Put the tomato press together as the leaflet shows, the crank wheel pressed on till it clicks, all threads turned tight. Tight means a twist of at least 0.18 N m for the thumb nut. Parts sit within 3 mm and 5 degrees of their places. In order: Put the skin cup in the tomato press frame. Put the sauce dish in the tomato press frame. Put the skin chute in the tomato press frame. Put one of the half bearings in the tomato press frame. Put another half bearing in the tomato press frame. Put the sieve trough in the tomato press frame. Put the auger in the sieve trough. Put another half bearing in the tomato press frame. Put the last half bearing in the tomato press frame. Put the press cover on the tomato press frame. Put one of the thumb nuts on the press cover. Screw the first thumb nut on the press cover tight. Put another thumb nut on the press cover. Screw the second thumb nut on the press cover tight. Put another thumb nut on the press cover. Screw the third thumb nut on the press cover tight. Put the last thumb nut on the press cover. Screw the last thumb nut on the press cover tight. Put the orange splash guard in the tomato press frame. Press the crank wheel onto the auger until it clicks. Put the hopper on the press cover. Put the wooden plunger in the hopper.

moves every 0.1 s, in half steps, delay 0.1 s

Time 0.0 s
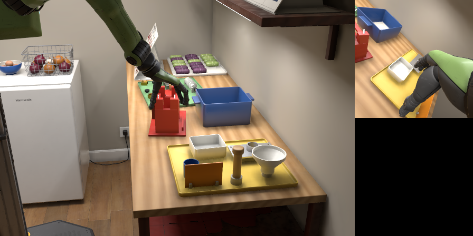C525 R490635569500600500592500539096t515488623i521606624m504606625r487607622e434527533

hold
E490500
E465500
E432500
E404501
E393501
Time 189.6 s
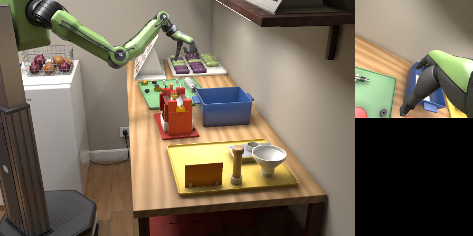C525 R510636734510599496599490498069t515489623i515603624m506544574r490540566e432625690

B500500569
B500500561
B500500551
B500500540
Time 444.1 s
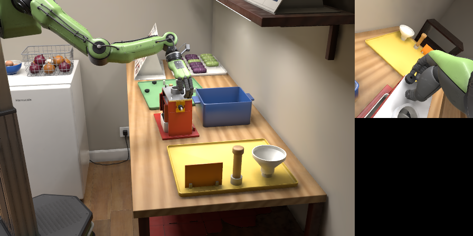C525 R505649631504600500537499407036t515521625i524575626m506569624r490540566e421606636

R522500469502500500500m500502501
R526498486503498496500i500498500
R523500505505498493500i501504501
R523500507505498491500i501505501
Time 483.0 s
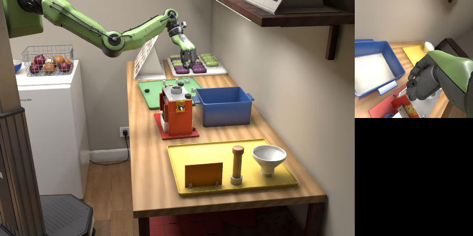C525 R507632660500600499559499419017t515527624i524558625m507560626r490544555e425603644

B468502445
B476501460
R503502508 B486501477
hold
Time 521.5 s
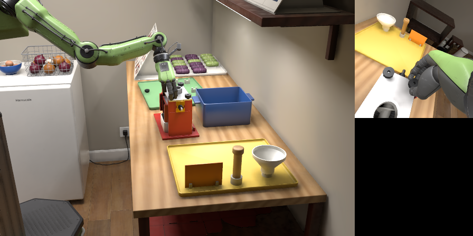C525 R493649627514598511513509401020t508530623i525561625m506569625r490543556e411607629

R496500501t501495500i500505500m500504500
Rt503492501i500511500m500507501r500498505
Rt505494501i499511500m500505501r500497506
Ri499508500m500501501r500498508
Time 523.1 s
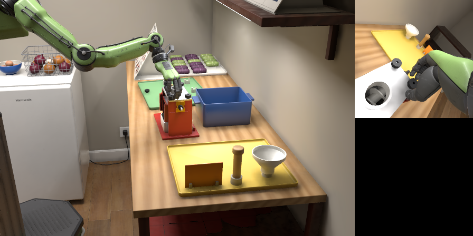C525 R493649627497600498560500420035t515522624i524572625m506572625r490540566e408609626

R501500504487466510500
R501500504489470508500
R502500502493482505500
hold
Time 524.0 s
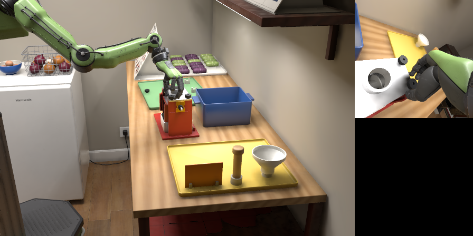C525 R493649627492599488577499436031t515524624i524570625m506569625r490540566e407610625

Rt500504500i500495500m500495500
Rt500504500i500495500m500495500
Rt500504500i500495500m500500499
Rt500504500i500499500m500501499
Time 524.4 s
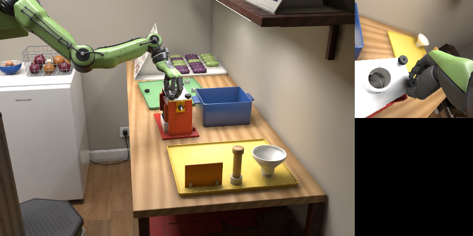C525 R493649627492599488577499436021t515529625i524564626m506566626r490540566e407610625

Rt500506498i499497499m500495498
Rt501515495i499493497m500489497r500500497
R500500500t502517494i498490497m500488496
R500500500504508497500r500500497
R498498498509522492500t501517495r500500497
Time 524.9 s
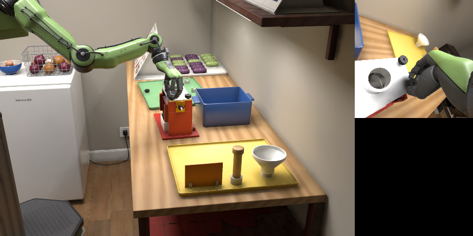C525 R493649627492599489575499434018t516531624i523563625m506565625r490540563e407610625

R498498498511530490500
R498498498513534490500t502518494i499491497m499489496r500500497
R498498498513534490500t503521493i499491497m499488496r500501497
R496498499513534490500t505523492i499490497m499486495
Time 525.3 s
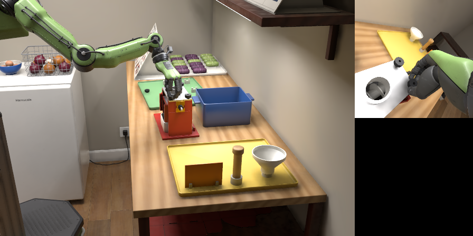C525 R493649627499600500556501417017t512531624i524561625m506565625r490541559e408609626

R496500499511534490500t506525491r500501497
R494500499511536490500t508524491i498491497m499485494r500501498
R494500499511536490500
R494500499511536492500
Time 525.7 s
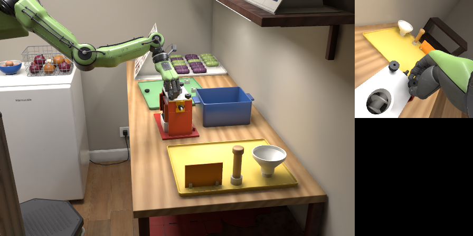C525 R493649627507600506537503407016t510532623i524559625m507566625r490542557e409609627

R494500499511536494500t511524491m499483494r500501499
R494500499511538494500
R492500499508530497500
Rt513524491m498482493r500501500
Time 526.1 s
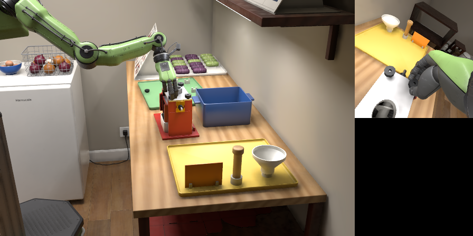C525 R494649627513599511514509401016t509532623i524559625m508567626r490543556e411607629

hold
Rt515525491
Rt514524491i498493497m498483493
Rt507512497i499497499m499492498
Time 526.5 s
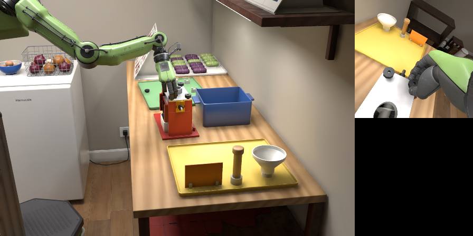C525 R493649627513599511514509401017t512531624i524559625m507566625r490543556e411607629

Rt498500500i500500499m501500500
Rt498499500i500501500m500502500
Rt499497500i500502500m500503500
R496500501500502500500t500496500i500503500m500503500
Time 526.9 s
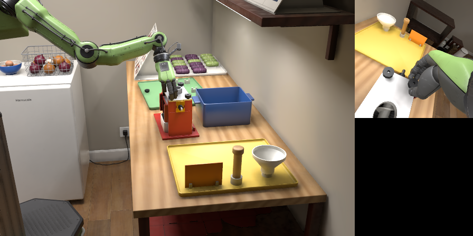C525 R493649627513599511513509401021t510530624i525562625m507569626r490543556e411607629

Rt501492500i500509500m500506500r500499503
Rt503493500i500510500m499504499r500498506
Rt504496500i499510500m499500499r500497507
Ri499504500r500498506
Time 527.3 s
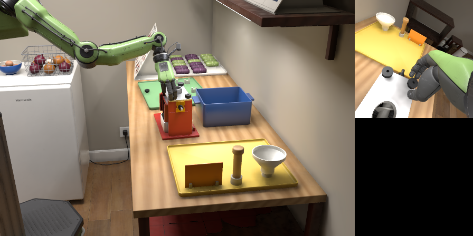C525 R493649627513599511513509401036t512522624i524572625m507574625r490541561e411607629

Rt502500500i499500500m500498500r500499504
Rr500500503
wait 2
Rt501500500
hold
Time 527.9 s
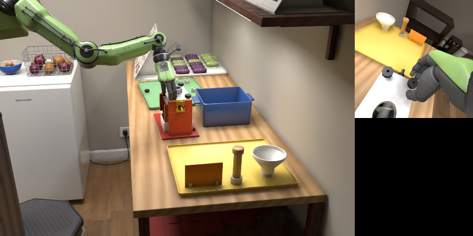C525 R493649627513599511513509401035t515522624i524572625m507572625r490540566e411607629

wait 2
R500494500
R500486500
R500480502
R500476502
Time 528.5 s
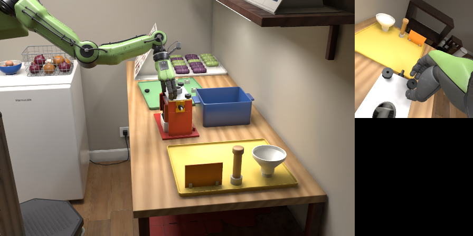C525 R493646627513599511513509401035t515522624i524572625m507572625r490540566e411607629

R498480500
R498488500
hold
R500500500
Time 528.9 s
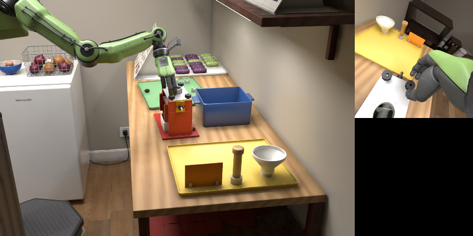C525 R493644627513599510513509401035t515522624i524572625m507572625r490540566e412606629

Rt500498500i500502500m500502500
R493494493495500497500t500495500i500504500m500505500
R483482480490500487500
R468470475483498480500
R454460477480496477500
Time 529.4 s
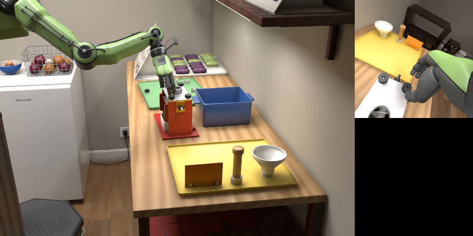C525 R490640623521598504514501401044t515518624i524576625m507577625r490540566e407608622

R441458487480492477500
R433458499480488477500
R429464511483484480500
R430470519487484484500
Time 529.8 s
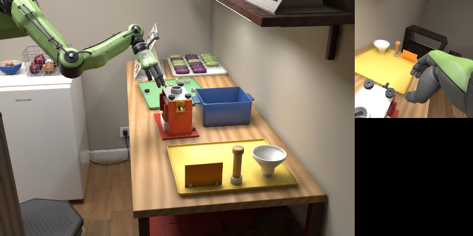C525 R475631623539592492522483404044t515517624i524576625m507577625r490540566e397609606

R448480516492488489500
R477492508
hold
hold
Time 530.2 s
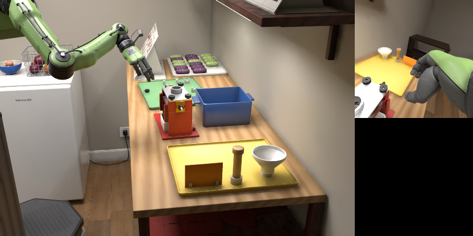C525 R470629624542590492525479405044t515517624i524576625m507577625r490540566e394608600

hold
hold
R498498500
B500500505
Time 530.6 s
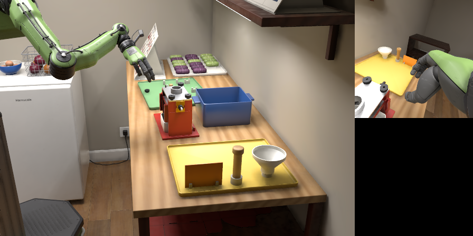C525 R470629624542590492525480405044t515517624i524576625m507577625r490540566e394608600

B500500513
B500500522
B500500530
R501500504 B500500539
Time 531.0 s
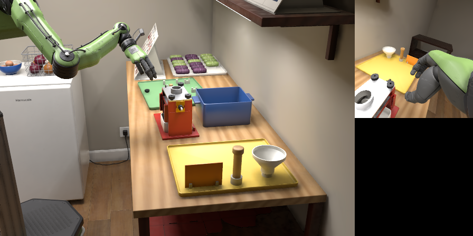C525 R473629633543590494530480407044t515517624i524576625m507577625r490540566e398608606

B500500547
B500500553
B500500559
B500500565
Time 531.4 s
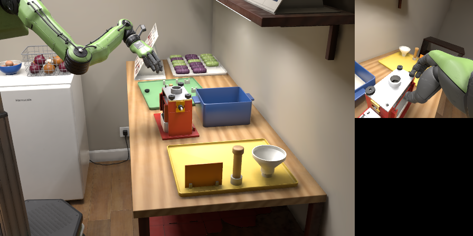C525 R477629660543590501544480412044t515517624i524576625m507577625r490540566e407608621

R500498502500498500500 B499500571
B499500576
B499500579
B499500582
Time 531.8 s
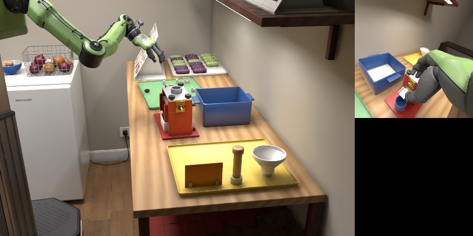C525 R476629698542590510562480425044t515517624i524576625m507577625r490540566e415608644

R498500501 B499500584
B499500586
B499500586
B499500585
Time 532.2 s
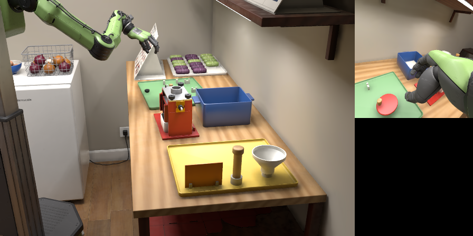C525 R464629739538590520579480442044t515517624i524576625m507577625r490540566e419608672

B499500585
B499501582
B499501578
B499501574
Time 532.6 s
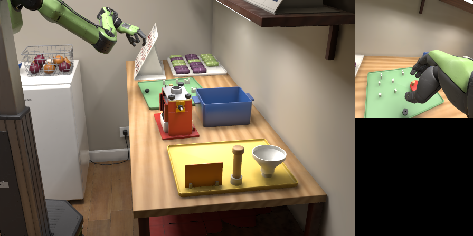C525 R440629779531590529592480465044t515517624i524576625m507577625r490540566e415608700

B499501568
B499501563
B499501557
R502500499 B499501550
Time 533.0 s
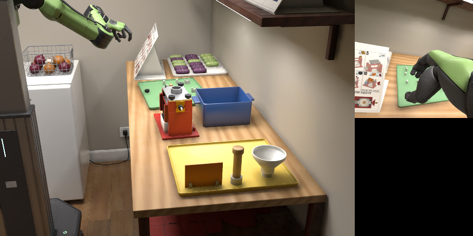C525 R421629799526590534596480480044t515517624i524576625m507577625r490540566e408608720

B500501543
B500501534
R500500500500500500500 B499501525
B499501517
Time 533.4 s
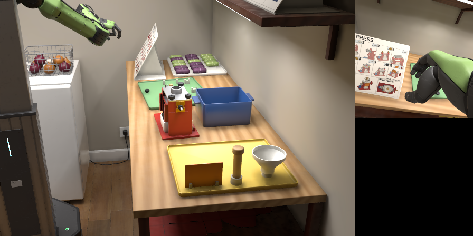C525 R406629812522590536597479491044t515517624i524576625m507577625r490540566e402608730

R502498496 B499501510
hold
hold
hold
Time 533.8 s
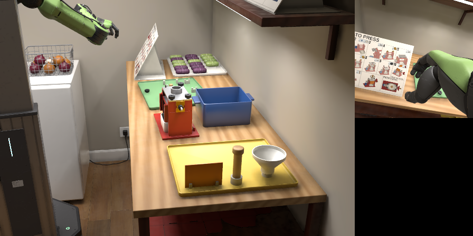C525 R405629812522590537598479492044t515517624i524576625m507577625r490540566e402608732

R518526508498490496500 B500500500
R538552516495480491500
R554570516494474489500
R561576512494470489500
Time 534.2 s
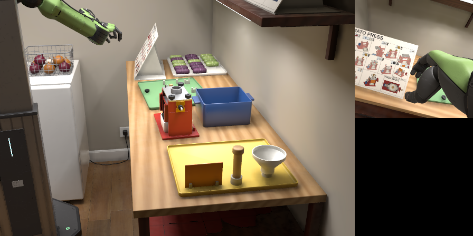C525 R414640815522590537596473507044t515517624i524576625m507577625r490540566e405607727

R562580505492468490500
R561580499491468491500
R560576490491466491500
R558572482490466494500
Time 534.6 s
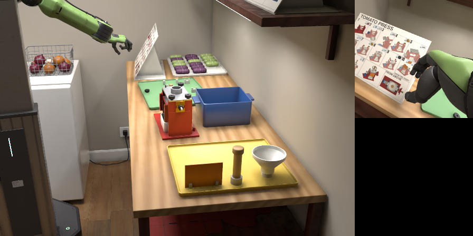C525 R427656814519591536590469532044t515517624i524576625m507577625r490540566e411602720

R555568472489466497500
R554564466487466498500
R551558461487468498500
R549552457487468500500
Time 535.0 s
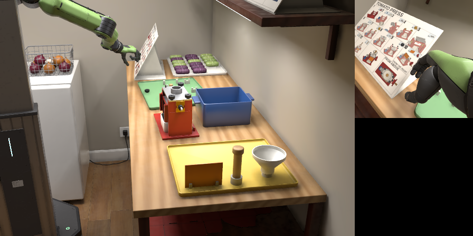C525 R438670807513594531579471555044t515517624i524576625m507577625r490540566e415596714

R547546449485468501500
R544540444485468501500
R543534440484468504500
R541530437482468505500
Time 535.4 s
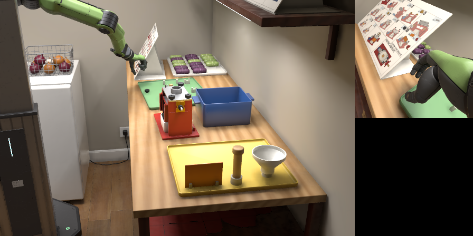C525 R446677796506597523566479572044t515517624i524576625m507577625r490540566e419589711

R538522431483470507500
R534516429481472508500
R533508427480472509500
R529502425481472511500
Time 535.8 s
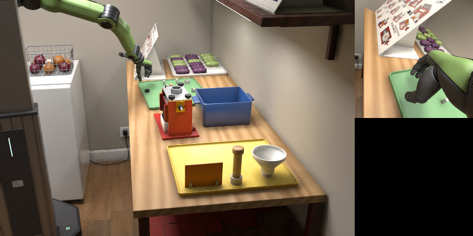C525 R454681781497599510549492587044t515517624i524576625m507577625r490540566e421583710

R528494426479472512500
R526488422479474512500
R522484424479474512500
R519486426481478511500
